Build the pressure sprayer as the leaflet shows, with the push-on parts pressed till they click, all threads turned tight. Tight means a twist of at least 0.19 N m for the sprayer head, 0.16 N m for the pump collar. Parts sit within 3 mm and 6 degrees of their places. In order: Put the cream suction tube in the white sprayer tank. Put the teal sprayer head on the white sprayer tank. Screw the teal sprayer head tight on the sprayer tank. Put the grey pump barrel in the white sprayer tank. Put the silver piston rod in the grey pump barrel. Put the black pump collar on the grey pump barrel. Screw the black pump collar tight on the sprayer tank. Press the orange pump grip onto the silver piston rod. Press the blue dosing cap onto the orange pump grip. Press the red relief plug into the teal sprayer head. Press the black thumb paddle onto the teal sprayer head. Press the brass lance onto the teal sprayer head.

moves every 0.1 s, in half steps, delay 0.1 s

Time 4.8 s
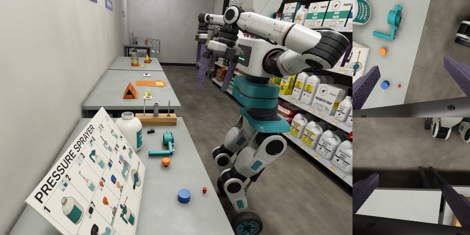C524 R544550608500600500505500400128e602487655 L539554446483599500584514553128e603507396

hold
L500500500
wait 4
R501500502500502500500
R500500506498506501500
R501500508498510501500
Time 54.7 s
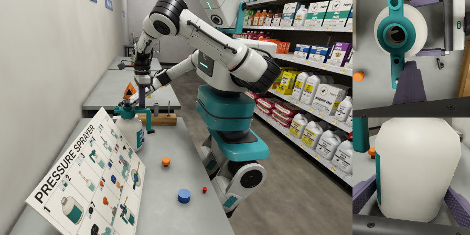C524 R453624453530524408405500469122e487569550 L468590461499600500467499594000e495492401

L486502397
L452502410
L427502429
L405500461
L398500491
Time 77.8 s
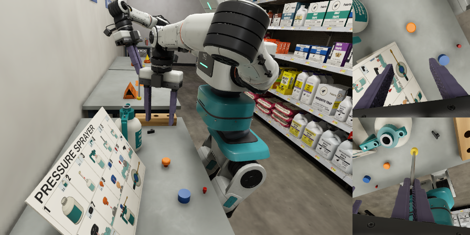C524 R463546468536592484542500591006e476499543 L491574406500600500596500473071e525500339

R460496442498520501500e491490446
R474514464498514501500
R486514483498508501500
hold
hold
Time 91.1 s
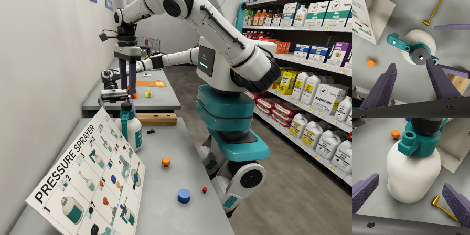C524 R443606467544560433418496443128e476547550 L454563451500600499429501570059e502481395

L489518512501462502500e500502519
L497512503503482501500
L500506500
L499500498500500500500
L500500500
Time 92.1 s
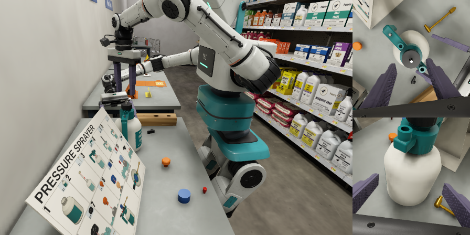C524 R445609465544557431416500446128e476549549 L451566455500600500411500546059e501482401

R523530467
R524530465
R524530465
R520526470
R514518479500500500495
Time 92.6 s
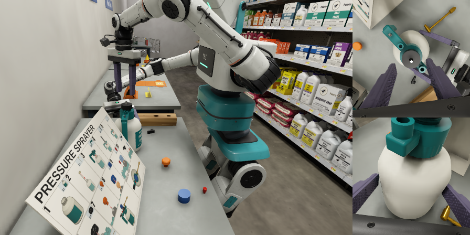C524 R451617457545557432416501445128e477554546 L451566455500600500411500546059e501482401

R506510487
hold
R500500500500500500495
hold
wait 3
L503518501
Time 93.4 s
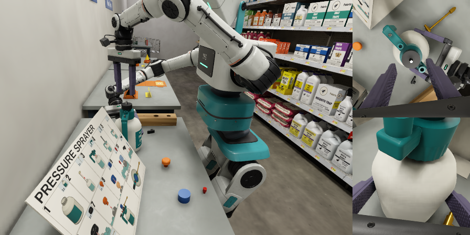C524 R453619454545557432416501445123e477555545 L451566455500600500411500546059e501482401

L505538503
L504552501
L500554500
L500550500
L500538500500500500493
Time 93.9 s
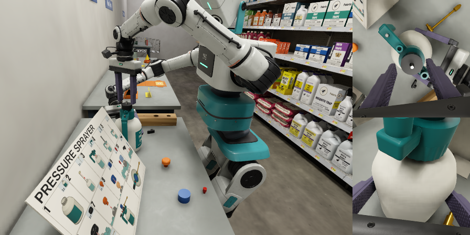C524 R453619454545557432416501445123e477555545 L452577455500600500411500546059e499486401

L500520500
hold
hold
hold
L500500500500500500493
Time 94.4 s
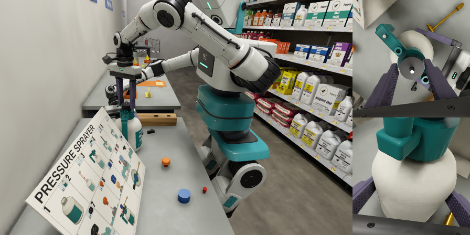C524 R453619454545557432416501445123e477555545 L452581455500600500411500546052e498488402

hold
L500500500500500500493
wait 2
L500500500500508500500
L500500500500548500500
L500500500500592500500
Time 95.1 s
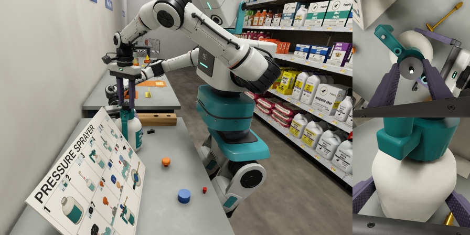C524 R453619454545557431416501445123e477555545 L452581455500600500414500552046e498488401

L500500500500612500500
L500500500500616500500
L502500499500616500500e490520482
L500500500500616500500
L500500500500618500500
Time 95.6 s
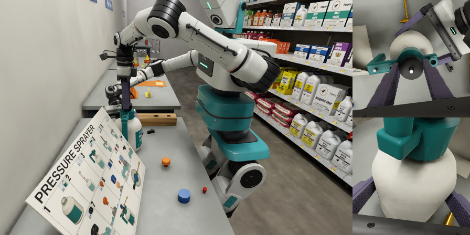C524 R453619454545557431416500445123e477555545 L452581455500600500502500600046e495494397

L500500500500618500500
L500500500500616500500
L502500499500616500500e494518489
L500500500500616500500
L500500500500616500500
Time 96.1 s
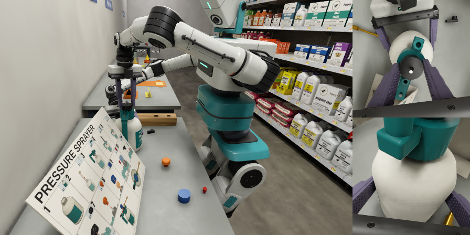C524 R453619454545557431416501445123e477555545 L452581455500600500590500544046e492500393

L500500500500616500500
L500500500500618500500
L500500500500618500500e497512497
L499500498500616500500
L500500500500616500500
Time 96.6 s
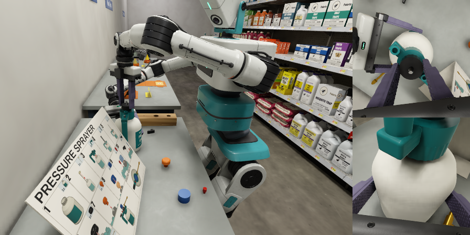C524 R453619454545557431416501445123e477555545 L452582455500600500581500441046e491505391

L500500500500616500500
L500500500500616500500
L500500500498618501500
L500500500498618501500
L500500500500608500500e499506498
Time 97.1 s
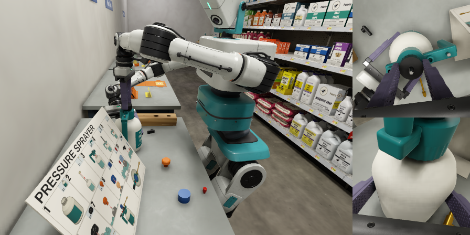C524 R453619454545557431416501445123e477555545 L452582455500600500485500401046e490510390

L499500498500568500500
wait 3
L500500500500500500510
L500500500500500500508
hold
hold
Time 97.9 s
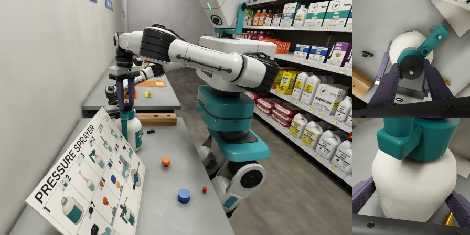C524 R453619454545557431416501445123e477555545 L452582455500600500447500415046e489511390

hold
hold
L500500500500476500500
L500500500500430500500
L502498499500396500500
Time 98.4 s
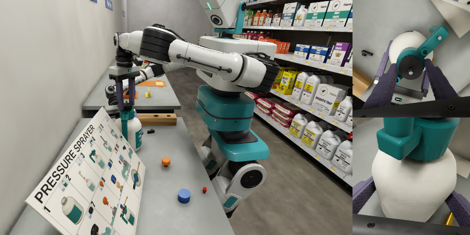C524 R453619454545557431416501445123e477555545 L452582455500600500453500412054e489511390

L502498499500386500500
L500498500500384500500
L501500502500384500500e504482505
L500500500500384500500
L500500500500384500500
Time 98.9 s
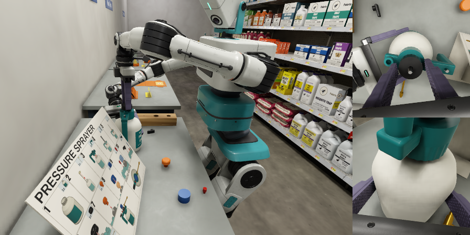C524 R453619454545557431416501445123e477555545 L452582455500600500551500414054e490507391

L500500500502384499500
L500500500502384499500e506478504
L500498500500384500500
L500498500500384500500
L500500500500384500500
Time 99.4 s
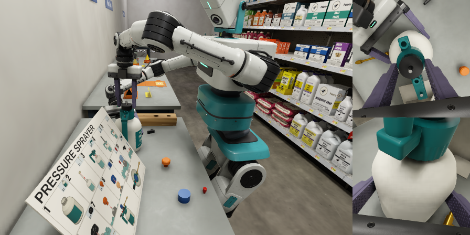C524 R453619454545557431416501445123e477555545 L452581455500600500600500505054e491502392

L500500500500384500500
L501498502500384500500
L500498500500386500500e510474511
L500500500500386500500
L500500500500384500500
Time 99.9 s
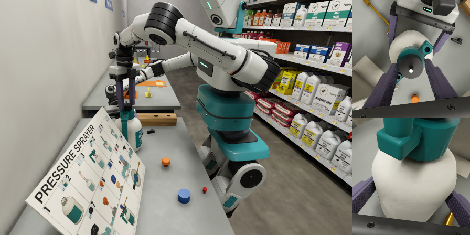C524 R453619454545557431416501445123e477555545 L452581455500600500542500591054e493497395

L500500500500410500493
L499500498500456500500
L500500500
L500500500500500500493
hold
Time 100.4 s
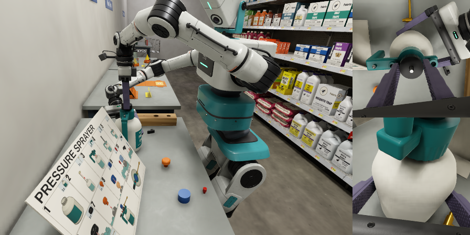C524 R453619454545557431416501445123e477555545 L452581455500600500480500598047e495494397

hold
L500500500500526500500
L500500500500572500493
L500500500501604502504
L499500498501614502500e494518487
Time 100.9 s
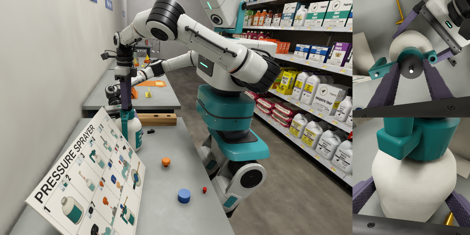C524 R453619454545557431416501445123e477555545 L452581455500600500515500599045e494495396

L500500500500616500500
L500500500500616500500
L500500500500616500500
L500500500500616500500
L500500500500616500500e496514493
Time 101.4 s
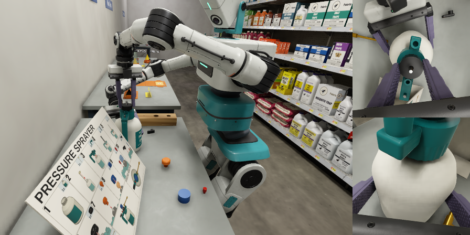C524 R453619454545557431416501445123e477555545 L452581455500600500595500533046e492501393

L500500500500616500500
L500500500500616500500
L500500500500616500500
L500500500500616500500
L500500500500616500500
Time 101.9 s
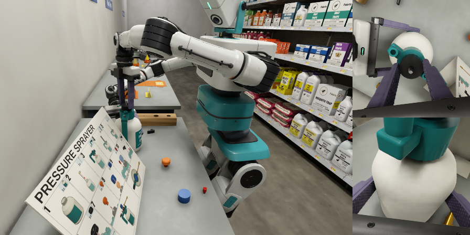C524 R453619454545557431416501445123e477555545 L452582455500600500573500432046e490506391

L500500500500616500500
L500500500500616500500e499506498
L502500499500616500500
L502500499500616500500
L500500500500590500500
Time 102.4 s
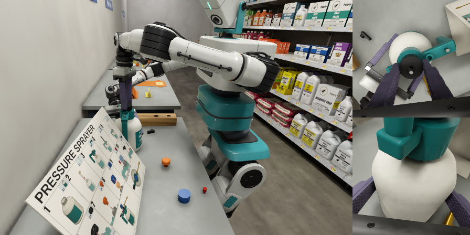C524 R453619454545557431416501445123e477555545 L452582455500600500474500404046e490510390

L500500500500544500500
hold
hold
L500500500500500500510
L500500500500500500509
hold
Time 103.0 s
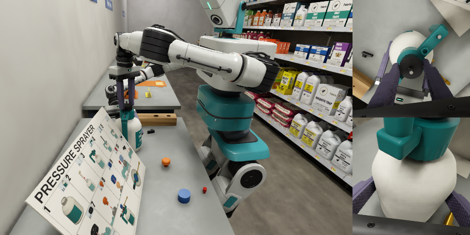C524 R453619454545557431416501445123e477555545 L452582455500600500446500416046e489511390

hold
L500500500500492500500
L500500500500452500500
L500498500500408500500
L500498500500388500500
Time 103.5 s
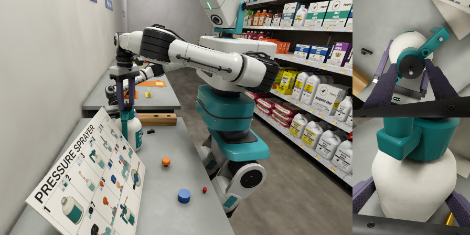C524 R453619454545557431416501445123e477555545 L452582455500600500459500409055e489511390

L500500500500384500500
L500500500500384500500e505480503
L500500500500384500500
L502500499502384499500
L500500500502384499500
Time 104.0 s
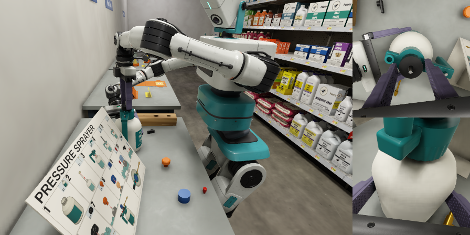C524 R453619454545557431416501445123e477555545 L452581455500600499561499420055e490507391

L500498500500384500500
L500500500500386500500e507476508
L500500500500386500500
L500500500500384500500
L500498500500384500500
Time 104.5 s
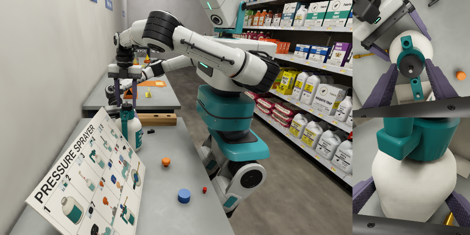C524 R453619454545557431416501445123e477555545 L452581455500600500599500516055e492502392

L500498500500384500500
L500500500500384500500
L500500500500384500500
L501498502501384502500e513470513
L500500500500392500493
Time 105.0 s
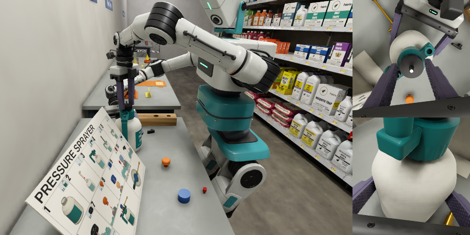C524 R453619454545557431416501445123e477555545 L452581455500600500532500595055e493497395

L500500500500434500500
L500500500500476500500
hold
hold
L500500500500502500493
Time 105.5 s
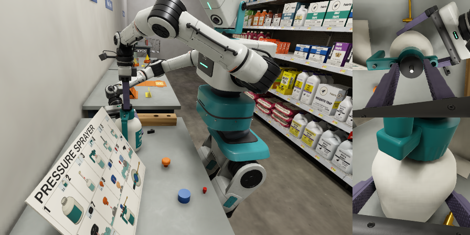C524 R453619454545557431416501445123e477555545 L452581455500600500480500598048e495494397

hold
hold
L500500500500508500500
L500500500500548500493
L500500500500590500504
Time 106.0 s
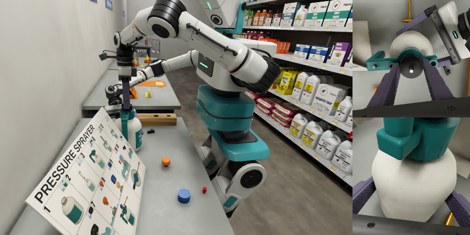C524 R453619454545557431416501445123e477555545 L452581455500600500483500599046e495494397

L499500498500610500500
L499500498500616500500
L500500500500616500500e493518492
L500500500500616500500
L500500500500616500500
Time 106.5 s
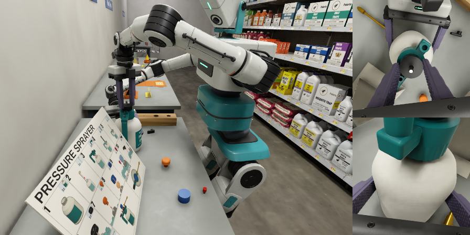C524 R453619454545557431416501445123e477555545 L452581455500600500572500569046e492499393

L500500500500616500500
L500500500500616500500
L500500500500616500500
L500500500500616500500e497512497
L500500500500616500500
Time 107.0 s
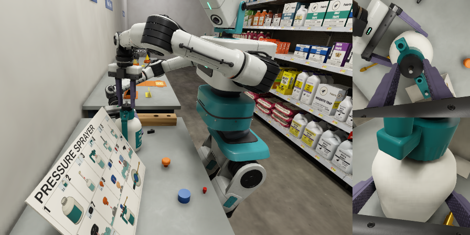C524 R453619454545557431416501445123e477555545 L452581455500600500595500469046e491505391

L502500499500616500500
L500500500500616500500
L500500500500616500500
L500500500500616500500
L500500500498616501500
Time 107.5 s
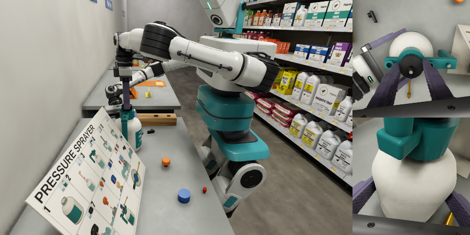C524 R453619454545557431416501445123e477555545 L452582455500600500517500401046e490510390

L500500500500608500500e499506498
L499500498500568500500
hold
hold
L500500500
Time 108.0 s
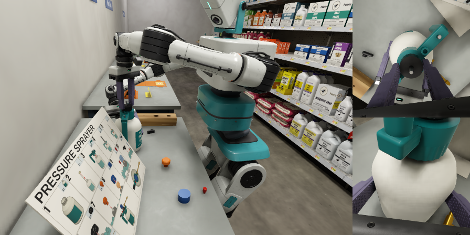C524 R453619454545557432416501445123e477555545 L452582455500600500446500416046e489511390

L500500500500500500510
L500500500500500500509
hold
hold
L500500500500492500500
L500500500500452500500
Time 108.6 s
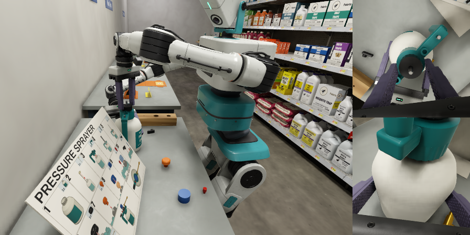C524 R453619454545557431416501445123e477555545 L452582455500600500447500415055e489511390

L500500500500410500500
L502500499500390500500
L502500499500384500500
L500498500500384500500e504480505
L501498502500384500500
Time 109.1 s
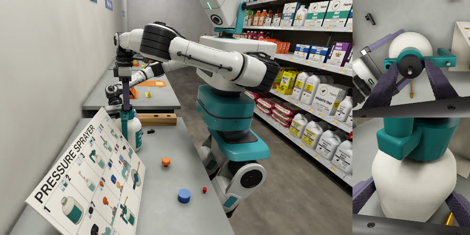C524 R453619454545557431416501445123e477555545 L452582455500600500532500405055e490509390

L501500502500384500500
L500500500500384500500
L500500500502384499500
L500500500502384499500e506480504
L500498500500384500500
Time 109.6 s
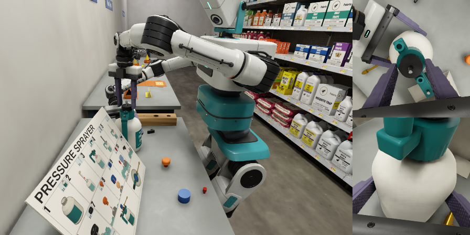C524 R453619454545557431416501445123e477555545 L452582455500600500599500484055e491505391

L500498500500384500500
L500500500500386500500
L502500499500386500500
L500500500500384500500e509474510
L500500500500384500500
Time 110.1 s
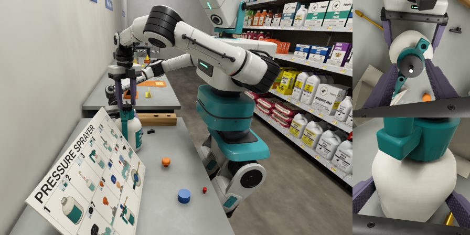C524 R453619454545557431416501445123e477555545 L452581455500600500561500579055e492500393

L500498500500384500500
L500498500500392500493
L500500500500432500500
hold
hold
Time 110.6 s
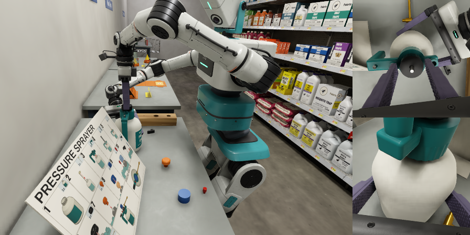C524 R453619454545557431416501445123e477555545 L452581455500600500481500598055e494494396

L500500500500500500493
L500500500
L500500500500508500493
L500500500500548500500
L500500500500592500500
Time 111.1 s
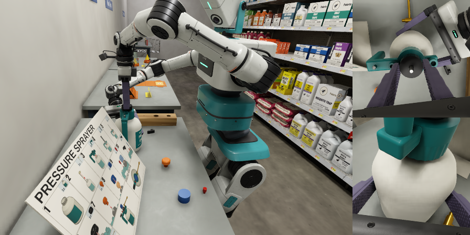C524 R453619454545557431416501445123e477555545 L452581455500600500487500599046e494494396

L500500500500612500500
L500500500500616500500e494518489
L500500500500616500500
L500500500500616500500
L500500500500616500500
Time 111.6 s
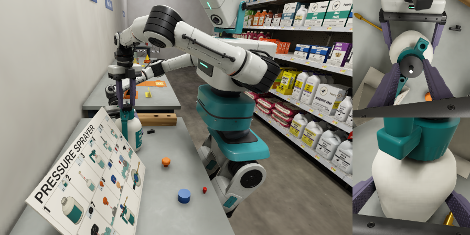C524 R453619454545557431416500445123e477555545 L452581455500600500579500561046e492500393

L500500500500616500500
L500500500500616500500
L500500500500616500500e496514495
L500500500500614500500
L500500500500614500500
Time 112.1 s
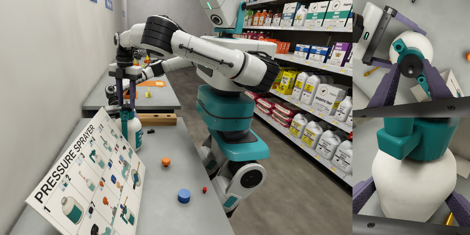C524 R453619454545557431416501445123e477555545 L452582455500600500591500458046e491505391

L500500500500616500500
L500500500500616500500
L500500500500616500500
L502500499500618500500e497508499
L500500500498618501504
